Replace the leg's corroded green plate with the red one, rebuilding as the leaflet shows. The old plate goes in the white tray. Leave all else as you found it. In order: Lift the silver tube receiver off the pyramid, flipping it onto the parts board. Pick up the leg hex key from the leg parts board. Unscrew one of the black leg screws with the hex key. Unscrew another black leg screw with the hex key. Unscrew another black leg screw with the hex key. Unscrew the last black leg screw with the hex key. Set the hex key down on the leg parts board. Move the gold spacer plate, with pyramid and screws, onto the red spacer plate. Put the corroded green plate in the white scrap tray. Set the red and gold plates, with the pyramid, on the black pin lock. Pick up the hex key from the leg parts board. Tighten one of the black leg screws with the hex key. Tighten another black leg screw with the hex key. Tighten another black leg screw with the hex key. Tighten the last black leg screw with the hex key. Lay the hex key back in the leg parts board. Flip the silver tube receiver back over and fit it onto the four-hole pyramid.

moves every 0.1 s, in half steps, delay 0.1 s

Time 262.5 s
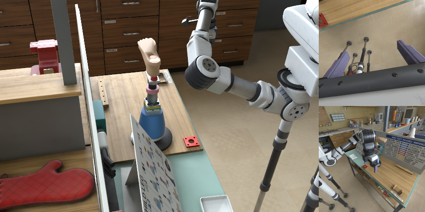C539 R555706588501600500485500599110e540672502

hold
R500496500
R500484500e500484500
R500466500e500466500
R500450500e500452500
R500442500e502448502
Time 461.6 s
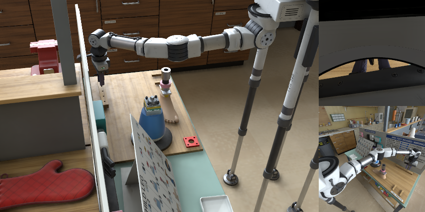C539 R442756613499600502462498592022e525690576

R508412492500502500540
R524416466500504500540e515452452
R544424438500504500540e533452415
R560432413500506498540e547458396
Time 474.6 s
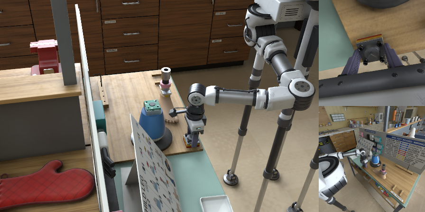C539 R541767523500600501481499598053e631701513

hold
hold
hold
hold
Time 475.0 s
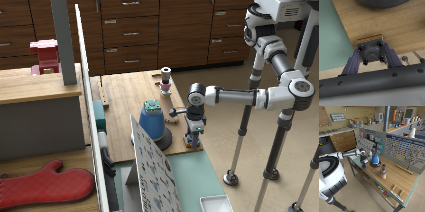C539 R541767523500600501481499598053e631701513

hold
hold
hold
hold
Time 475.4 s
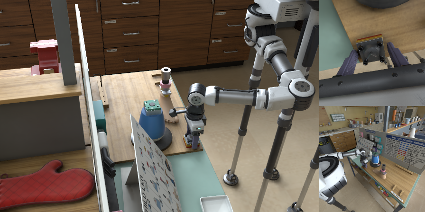C539 R541767523500600501481499598068e631701513

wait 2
R500474500
R500444500500500500507
R494418501e495456493
R485408503e486450491
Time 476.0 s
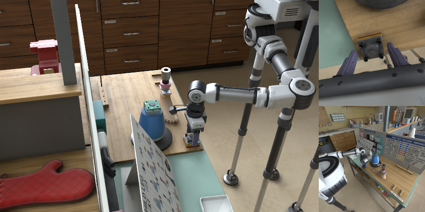C539 R541758523499600501481499598075e631697512

R466396505e464442488
R449390507500498500500e445442488
R439386509
R432390510
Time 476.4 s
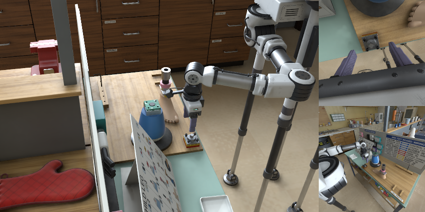C539 R532736524499600501481499598075e622685510

R424398510500498500500e418442499
R412408511
R399430513500498500500
R393454513
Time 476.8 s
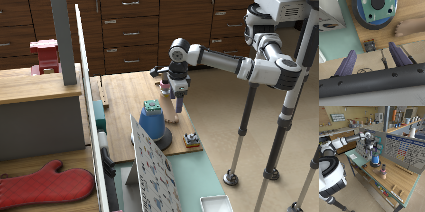C539 R518719526500600501480499598075e603675511

R410482511e410482517
R437498509500498502500
R471504504
hold
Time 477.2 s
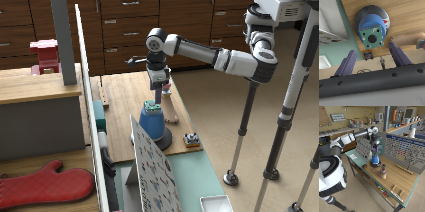C539 R502715529500600502479498598075e589673513

R498502500
R500502500
hold
R502510500500500500494
R500528500
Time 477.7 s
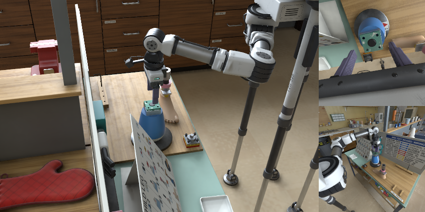C539 R501716529499600501479498598075e590673513

R500540498
R500540498
R500534500500500500494
R500532502e502510498
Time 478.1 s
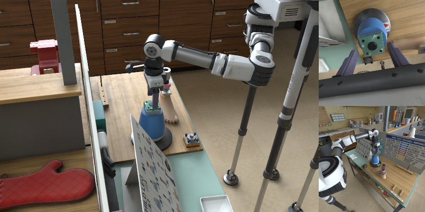C539 R501723528499600502479498598068e590678513

R500524500
hold
hold
hold
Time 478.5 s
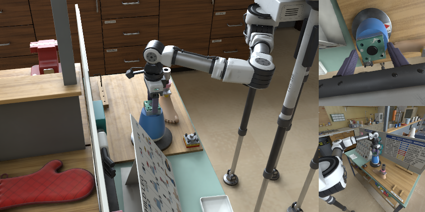C539 R501727528499600502479498598068e590678513

R500500500500500500497
hold
hold
hold
R500500500500500500497
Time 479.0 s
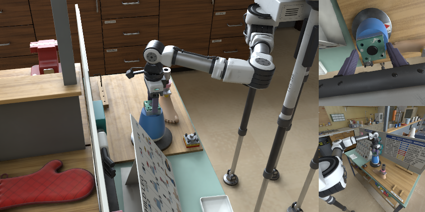C539 R501727528499600502479498598062e590678513

hold
R500500500500500500497
hold
R500500500500500500497
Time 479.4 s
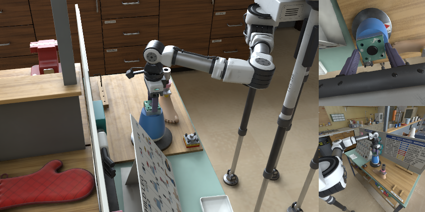C539 R501727528499600502479498598056e590678513

hold
R500500500500500500497
hold
R500500500500500500497
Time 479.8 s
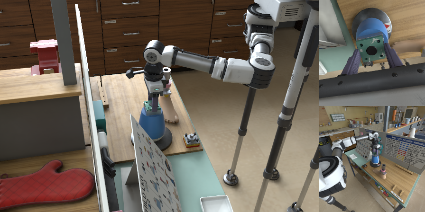C539 R501727528499600502479498598053e590678513

hold
hold
R500500500500500500497
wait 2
R500494500
R500488500
R498482500
R500482500
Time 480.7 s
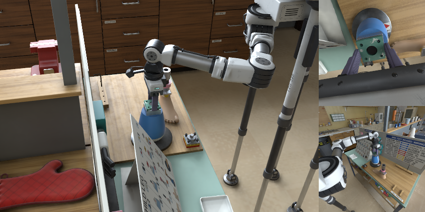C539 R501724528499600502479498598053e590678513

R500480500
R500480500
R500486500
hold
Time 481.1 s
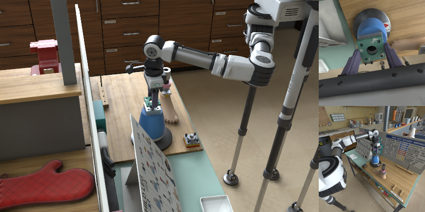C539 R501721528499600501479498598053e590676513

R500500500
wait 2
R522502476500502500500
R546506447e552502489
R570510421500502500500e575504486
R581512411500504500500e583510487
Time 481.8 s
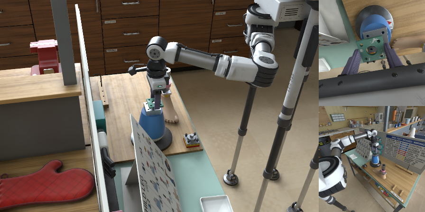C539 R509722520499600501480498598053e598677511

R586514406e588514491
R587516402500502500500e581512495
R583522401500502500500e572512499
R579530401500504498500
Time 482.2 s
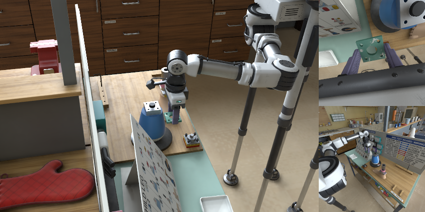C539 R526726500499600502482498598053e615680510

R575538402
R568546402498504500500
R562556403e534526501
R556564404e524522503
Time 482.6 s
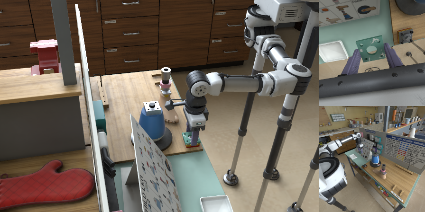C539 R539735481499600502485498599053e624685510

R554568403500502500500
R554572405
R549568406498502500500
R545568416498502498500
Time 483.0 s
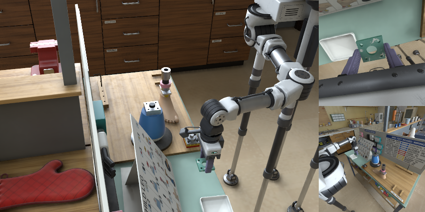C539 R550748461499600502486498599053e625692511

R531564441e485524501
R515554469e491518502
R503532488
R499512496
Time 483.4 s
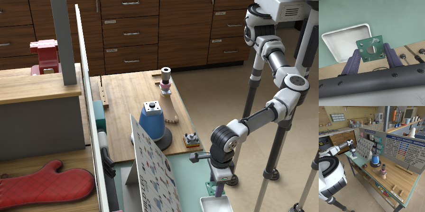C539 R554759453500600502486498599053e623696511

hold
hold
hold
B500506500
B499515500
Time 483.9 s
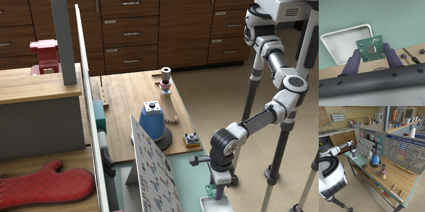C539 R554759452500600501486499599053e623696510

B499526500
B499531500
B499531500
B499525500
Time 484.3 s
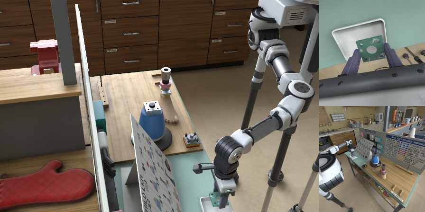C539 R557760440500600502486498599053e626696500

B499515500
hold
hold
hold
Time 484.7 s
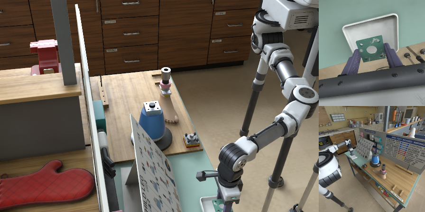C539 R558759438500600502486498599053e627696496

hold
hold
hold
hold
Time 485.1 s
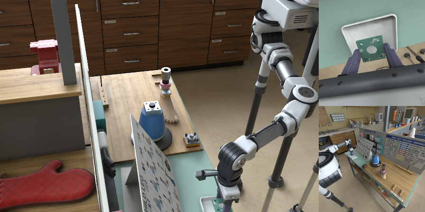C539 R558759438500600502486498599053e627696496

R492522500
R486542499500502500500
R485554501
R492546500
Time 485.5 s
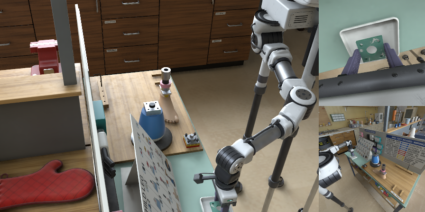C539 R556766438500600502487498599053e624699496

R498530500
hold
hold
hold
